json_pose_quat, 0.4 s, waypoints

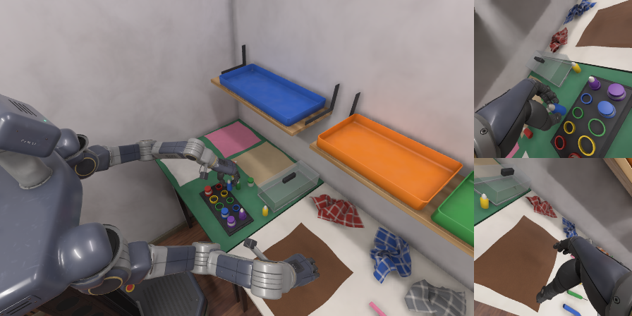R 479 -431 162, 0 0 -100, 100 0 0, 96, tips 15 -12 123, 21 106 124, 4 106 125, -13 107 122, -28 104 102. L 541 12 121, 1 3 -100, -89 45 0, 17, tips 15 -30 124, 24 -63 125, 6 -62 125, -10 -43 56, -22 -42 51. Base. Camera 233 -584 915, 37 62 -69, 82 -56 -6
{"right": {"position": [0.479, -0.431, 0.162], "rotation": [0.000, -0.707, -0.707, 0.001], "gripper": 0.096, "thumb": [0.015, -0.012, 0.123], "index": [0.021, 0.106, 0.124], "middle": [0.004, 0.106, 0.125], "ring": [-0.013, 0.107, 0.122], "little": [-0.028, 0.104, 0.102]}, "left": {"position": [0.541, 0.012, 0.121], "rotation": [0.012, -0.522, 0.853, 0.009], "gripper": 0.017, "thumb": [0.015, -0.030, 0.124], "index": [0.024, -0.063, 0.125], "middle": [0.006, -0.062, 0.125], "ring": [-0.010, -0.043, 0.056], "little": [-0.022, -0.042, 0.051]}, "base": [0.000, 0.000, 0.000]}

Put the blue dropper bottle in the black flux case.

{"right": {"position": [0.479, -0.432, 0.162]}, "left": {"position": [0.529, -0.045, 0.117], "rotation": [0.014, -0.447, 0.894, 0.006], "gripper": 0.002, "thumb": [0.015, -0.039, 0.122], "index": [0.023, -0.060, 0.124], "middle": [0.006, -0.057, 0.123], "little": [-0.021, -0.042, 0.051]}}
